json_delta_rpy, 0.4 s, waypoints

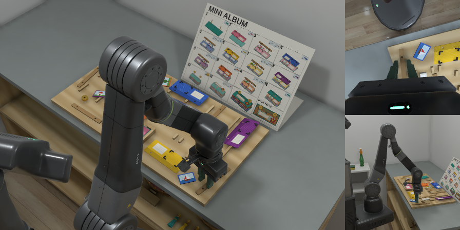R 345 -174 53, 0 0 -100, 47 88 1, 23. Camera -380 -340 1145, 63 24 -74, 35 -94 0

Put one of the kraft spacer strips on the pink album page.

{"arm": {"position": {"x": 0.4, "y": -0.8, "z": -22.7}}}
